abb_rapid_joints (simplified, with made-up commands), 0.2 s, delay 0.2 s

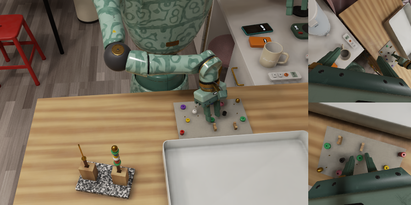R joints 82 11 -90 88 79 -92 -89, 543 20 40, 35 9 -93, 29 -96 1, 32. L joints -24 71 72 140 140 -129 -74, 338 412 280, 43 -3 -90, 38 -90 22, 110. Torso joints 266. Base. Camera 1078 -372 874, -61 19 -77, 30 95 0
T_ROB_R: MoveAbsJ [81.6,11.2,-89.5,88.2,79.4,-91.8,-89.1], v10, fine, tool0;
T_ROB_R: g_MoveTo 31.8;
T_ROB_L: MoveAbsJ [-24.0,71.0,72.0,140.1,139.6,-128.7,-74.5], v10, fine, tool0;
T_ROB_L: g_MoveTo 110.0;
Set_torso [265.6];
Set_base [0.0,0.0,0.0];

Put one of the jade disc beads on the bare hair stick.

T_ROB_R: MoveAbsJ [80.1,10.8,-90.1,87.0,77.1,-90.0,-89.9], v30, fine, tool0;
Set_base [0.0,0.2,0.0];
